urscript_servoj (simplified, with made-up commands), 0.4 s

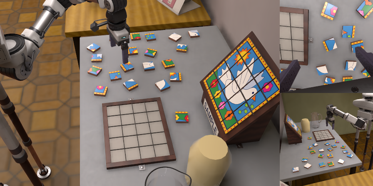R joints -39 112 66 106 61 105 104, 630 -147 224, 0 0 -100, -1 100 0, 110. Torso joints 617. Base. Camera 302 -1007 960, 30 61 -73, 90 -44 -1
servoj([-0.6736, 1.9538, 1.1570, 1.8537, 1.0718, 1.8270, 1.8088])
rq_move(0)
set_torso([0.617])
set_base([0.000, 0.000, 0.0000])

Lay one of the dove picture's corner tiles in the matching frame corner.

servoj([-0.8067, 1.9121, 1.2440, 1.8338, 1.1477, 1.7773, 1.6532])
rq_move(87)
set_base([0.000, 0.000, 0.0001])
